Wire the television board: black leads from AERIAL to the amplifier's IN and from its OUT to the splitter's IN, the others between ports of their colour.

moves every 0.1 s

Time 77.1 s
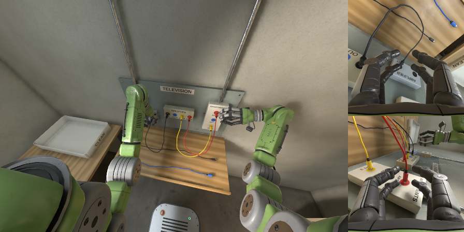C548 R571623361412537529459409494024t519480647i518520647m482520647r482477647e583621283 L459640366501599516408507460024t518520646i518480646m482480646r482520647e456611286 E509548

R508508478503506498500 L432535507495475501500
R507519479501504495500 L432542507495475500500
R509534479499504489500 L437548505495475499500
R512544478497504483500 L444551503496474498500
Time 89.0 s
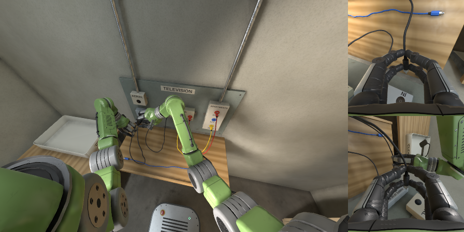C548 R453625357424563514438422509000t519494647i518508647m482512646r482489645e530624285 L432662364537592491409539517000t518504646i518490648m482489646r482512646e438611296 E509548

R459495549504499514500 L508488536503509493500
R472497546502500510500 L508492535502504495500
R485497541501501506500 L508496533501501497500
R496497533501501503500 L507498526t501465473e496486525
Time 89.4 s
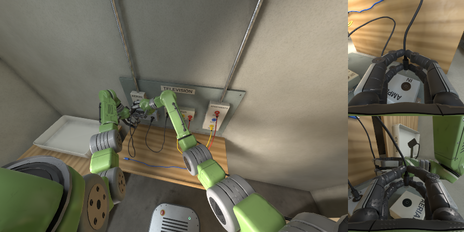C548 R442624375417553514447415507000t519494647i518508647m482512646r482489645e525613297 L435660378543590489413545523000t518504646i518490648m482489646r482512646e434605310 E509548

R502498524 L505498519
R504497514 L503498510
R503497505 L502499504
R501498500
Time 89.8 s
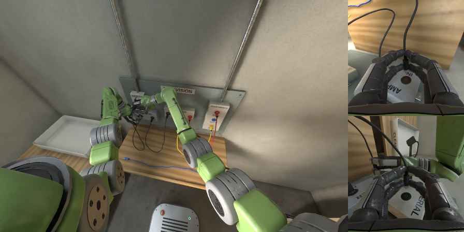C548 R442624381416553515448415507000t519494647i518508647m482512646r482489645e524608302 L436660383543590490413544523000t518504646i518490648m482489646r482512646e433601315 E509548

hold
L501499498
hold
hold
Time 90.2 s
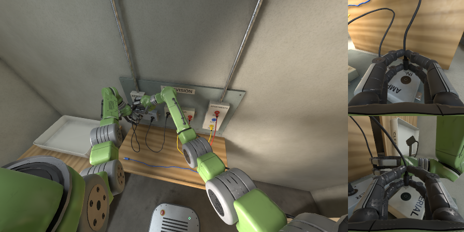C548 R442624381416553515448415507000t519494647i518508647m482512646r482489645e524608302 L436660383543590490413544522000t518504646i518490648m482489646r482512646e434601316 E509548

hold
R502498498
R502498497 L502498497
hold
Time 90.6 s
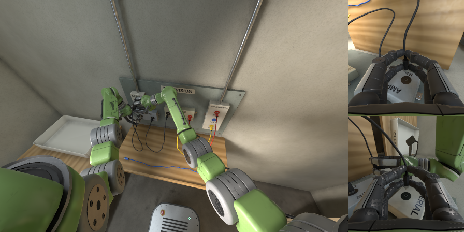C548 R443624381416553515448415507000t519494647i518508647m482512646r482489645e524608302 L437660383543590490413544522000t518504646i518490648m482489646r482512646e434601315 E509548

hold
hold
hold
hold
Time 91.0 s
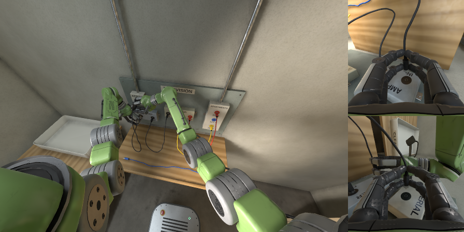C548 R443624381416553515448415507000t519494647i518508647m482512646r482489645e525608302 L437660383543590490413544522000t518504646i518490648m482489646r482512646e434601315 E509548

R502499499
R502499500 L501499499
R502499502 L501498502501500500500
R502499504 L502498505t501465474
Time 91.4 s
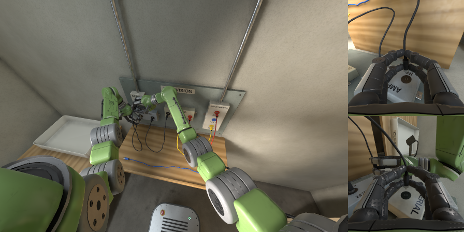C548 R443624382416553515448415507000t519494647i518508647m482512646r482489645e525607302 L437660384543590490413544523000t518504646i518490648m482489646r482512646e434601316 E509548

R502500507 L503498507
R502499508 L503498508
R503499508500500499500 L503499508
R504499508 L503499507
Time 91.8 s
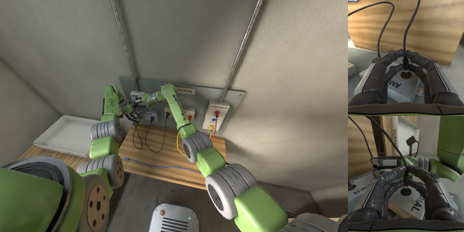C548 R443624386417553515447415507000t519494647i518508647m482512646r482489645e524603305 L437660388543590490413544523000t518504646i518490648m482489646r482512646e434599319 E509548

R504499507 L503498506
R503499506 L502498505
R502498505 L502499504
R503499505 L502499504501500501500
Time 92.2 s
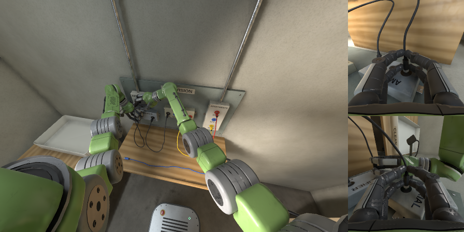C548 R444624390417553515447415507000t519494647i518508647m482512646r482489645e524599309 L438660391543590490413544523000t518504646i518490648m482489646r482512646e433597323 E509548

R503499505
hold
hold
hold
R502499503 L501499503
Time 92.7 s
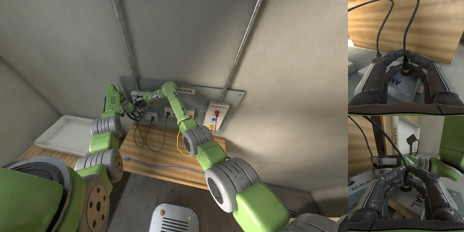C548 R444624391417553515447415507000t519494647i518508647m482512646r482489645e524597310 L438660392543590490413544523000t518504646i518490648m482489646r482512646e434597324 E509548

L502499504
L502499506
L503499508
L503499510
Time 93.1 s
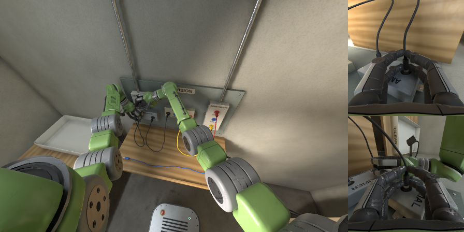C548 R444624391417553515447416507000t519494647i518508647m482512646r482489645e524597311 L438660393543590490413544523000t518504646i518490648m482489646r482512646e434596326 E509548

L503499510
Lm500548462
L503499509
hold
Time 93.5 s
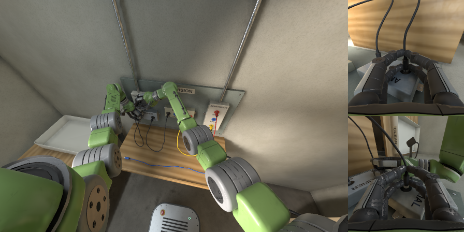C548 R444624392417553515447416507000t519494647i518508647m482512646r482489646e525596312 L439660394543590490413544523000t518504646i518490648m482488646r482511646e434594328 E509548

hold
hold
R502500504 L503498507
R503500505 L502499504i500550457r500454464
R503500507 L501499501t501476483i500540471m500538475r500464476
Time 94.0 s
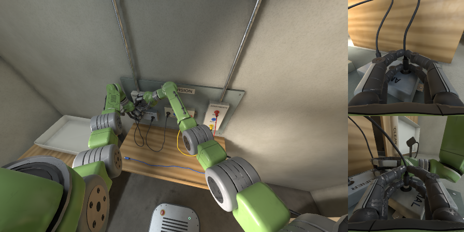C548 R444624392417553515447416507000t519494647i518508647m482512646r482489646e525596311 L438660394543590490413544523000t518504646i518490648m482488646r482511646e434595327 E509548

R504500509 L501499498t501498496i500514491m500514493r500487493
R505499509 L501499498t501514500i500492498m500494500r500506500
R505499509 Lt500516501i500488499m500491500r500508500
R505499510 Lt500516501i500486500m500490500r500507500
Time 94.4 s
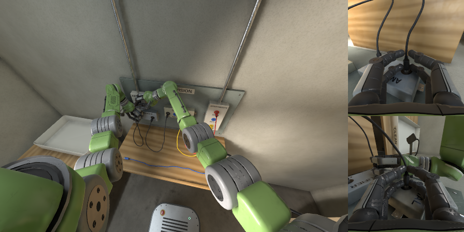C548 R444624392417553514447415507000t519494647i518508647m482512646r482489645e524593312 L438659393542590491413543523013t519515646i518486646m482485646r482517646e433596325 E509548

Lt500506501i500493501m500494501
Lt501500500m500498500r500501500
R504499510 Lt500498500i500501500
Li500501500m500501500
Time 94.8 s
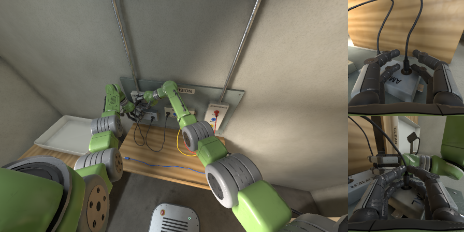C548 R444624393417554514447416507000t519494647i518508647m482512646r482489645e524592313 L438659393542590491413543523025t519521647i518479647m482479646r482521646e433596326 E509548

hold
hold
hold
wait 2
R503499507 L499499501501499500500
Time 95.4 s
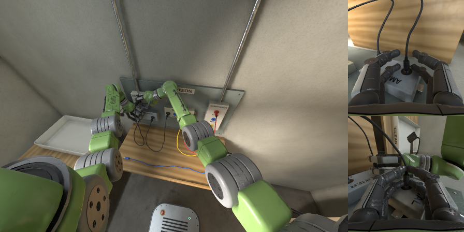C548 R444624393417554514447416507000t519494647i518508647m482512646r482489645e524592314 L438659393542590491413543523025t518521646i518480646m482480647r482520646e433596326 E509548

R503499504t499536473i500451458m500453463r500545465 L496495500503498499500
R502499502t499526482i500462472m500463475r500536477 L492488495507497498500
R502499499t499504495i500488492m500486493r500512494 L490483490510495498500
Rt500488500i500509499m500505500r500494501 L489487484509495498500
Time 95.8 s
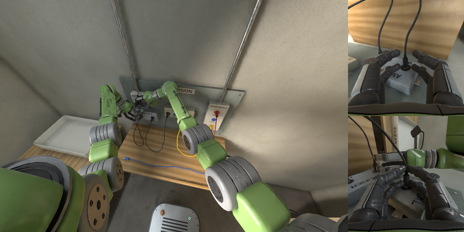C548 R444624391417553514447415507000t519493646i518508647m482512646r482488646e524596310 L435655390544590501413543523025t518520646i518480646m482480647r482520646e433602316 E509548

Rt500486500i500513500m500508500r500491501 L488496481506497499500
Rt500486501i500515501m500509501r500491501 L484509480503499502500
R502500498t500495501i500508501r500492501 L480519480501498506500
R503501498500500500500i500502500m500502500 L476528483499493509500
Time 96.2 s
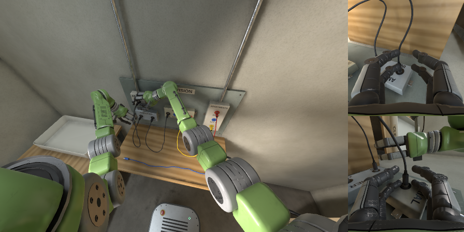C548 R444624391417553515447415507027t519478647i518521647m482521647r482480647e524596309 L428658382541591509411539522025t518520646i518480646m482480647r482520646e432610306 E509548

Rt500502500i500499500 L475533487498487510500
R503500497m500499500r500497500 L478537494496479511500
R504498496501501500500i500499500r500498500 L482538498495472511500
R509494492503505500500r500499500 L487538496493467511500
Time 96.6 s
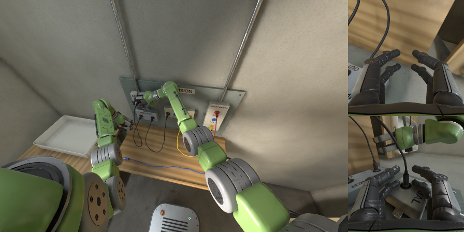C548 R445623391417553516447415507024t519480647i518521647m482520647r482477647e525598308 L418673380525596513403526495025t518520646i518480646m482480647r482520646e433618301 E509548

R514491486505509499500r500501500 L491538489492465511500
R514490479506509499500r500503500 L493533475491466510500
R509490475506508499500 L493528460491466509500
R502494472 L493520447492466506500
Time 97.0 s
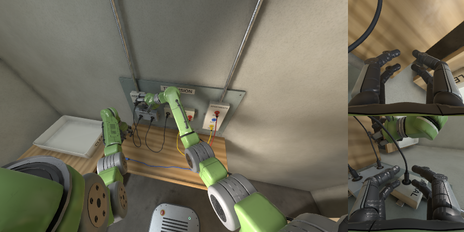C548 R449620384420553530447416507024t519480647i518520647m482520647r482479647e527613297 L413687370506600508416509447025t518520646i518480646m482480647r482520646e438627293 E509548

R497498469501502500500 L493512440494466503500
R494500464r500501500 L494504439495467500500
R496501458e501525476 L499500442495467499500e506506478
R503503454 L505498452496468499500e512504467
